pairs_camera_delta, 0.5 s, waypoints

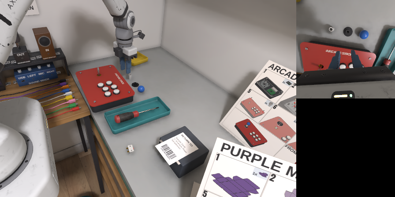R -106 -139 864, -6 77 64, 69 49 -53, 30. Base. Camera 554, 6 -77 -63

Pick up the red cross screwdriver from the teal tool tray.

position x=+0 y=+0 z=+0 rotation rx=+0.0 ry=+0.0 rz=-0.1 | base forward=-79 left=+0 turn_left=+0.0
